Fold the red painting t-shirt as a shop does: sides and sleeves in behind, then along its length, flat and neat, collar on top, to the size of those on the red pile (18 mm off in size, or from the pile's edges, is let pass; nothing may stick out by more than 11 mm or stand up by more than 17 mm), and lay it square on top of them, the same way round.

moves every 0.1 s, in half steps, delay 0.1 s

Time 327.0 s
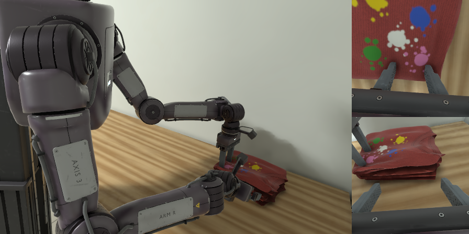C521 R571624429554550567577501437110e470590337 L565630474505600497437500422052e484579467

hold
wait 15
L494496503500502502500
L494490503
L498480500e502498486
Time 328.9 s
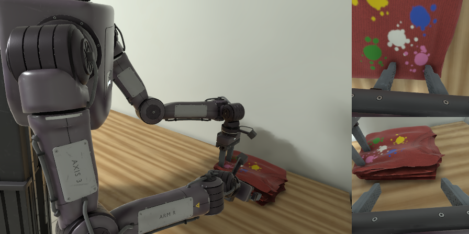C521 R571624429554550567577501437110e470590337 L565630474504600496437500423052e484578467

L500472500e501500482
L498468498e505496479
L499464496500500500503e509492479
L503460493
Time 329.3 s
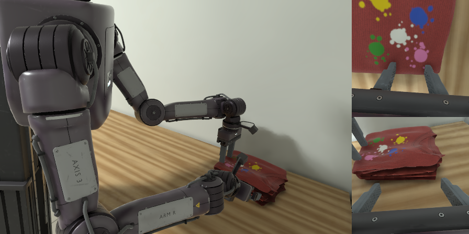C521 R570624429554550567578501437110e470590337 L565624474504600496436500423052e485578461

L507458495500500498512
L513460492
L517462490497500496516
L521464489495500495500
